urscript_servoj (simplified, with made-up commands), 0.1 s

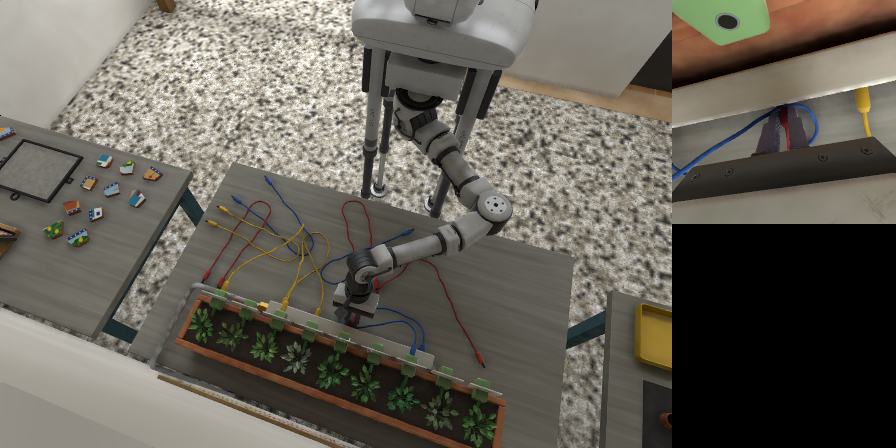R joints -52 90 89 105 110 78 -55, 825 -1 30, 40 1 -92, 0 -100 -1, 12. Torso joints 606. Base. Camera 1095 82 1169, -43 -18 -89, -33 94 -3
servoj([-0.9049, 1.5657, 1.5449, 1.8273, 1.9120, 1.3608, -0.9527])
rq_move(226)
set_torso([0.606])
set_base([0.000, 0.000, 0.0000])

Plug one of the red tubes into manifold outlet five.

servoj([-0.9040, 1.5660, 1.5451, 1.8290, 1.9118, 1.3619, -0.9550])
rq_move(194)
